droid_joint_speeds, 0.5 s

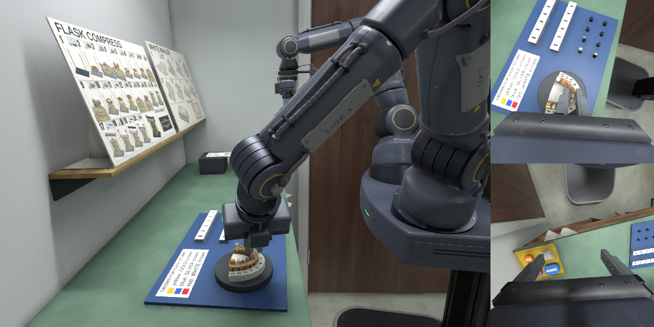R joints -9 10 5 96 -21 79 19, 411 -204 258, 0 0 -100, 0 100 0, 110. L joints 41 26 10 101 10 49 71, 435 338 65, 18 -47 -87, -93 -35 0, 12. Torso joints 474. Camera 325 804 368, 24 -93 -27, -97 -23 -5

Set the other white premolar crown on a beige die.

[0.00, 0.00, 0.00, 0.00, 0.00, 0.00, 0.00, 0.00, 0.04, -0.03, 0.08, -0.01, -0.04, 0.03, 0.06, 0.89, 0.001]
